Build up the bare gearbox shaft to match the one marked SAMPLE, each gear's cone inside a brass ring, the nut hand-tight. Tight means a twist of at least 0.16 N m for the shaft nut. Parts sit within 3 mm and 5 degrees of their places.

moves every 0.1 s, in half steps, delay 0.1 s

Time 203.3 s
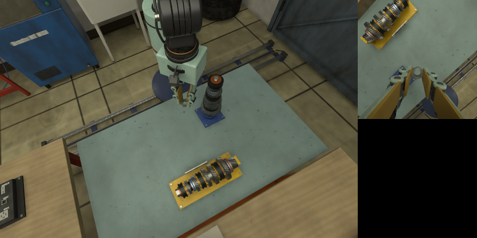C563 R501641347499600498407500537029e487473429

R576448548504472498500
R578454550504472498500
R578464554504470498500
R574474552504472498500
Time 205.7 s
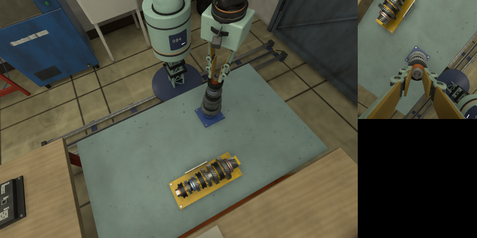C563 R527635366500600500432500573029e499466443

R500502500500580500500
R500502500500580500500
R500502500500580500500
R500502500500580500500
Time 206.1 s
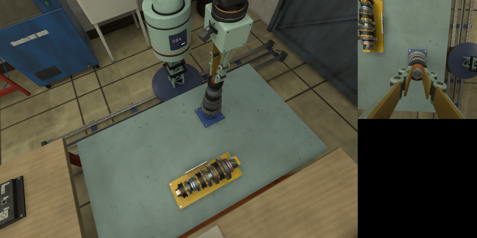C563 R527635366500600500486500599029e499466443

R500502500500580500500
R500502500500580500500
R500502500500580500500
R500502500500578500500
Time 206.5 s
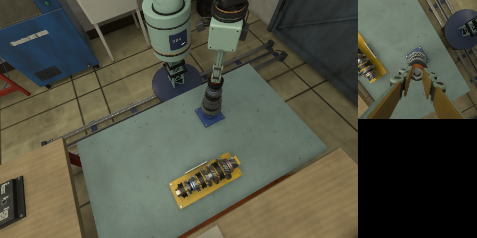C563 R527635366500600500546500589029e499466443

R500502500500578500500
R500502500500580500500
R500502500500580500500
R500502500500580500500
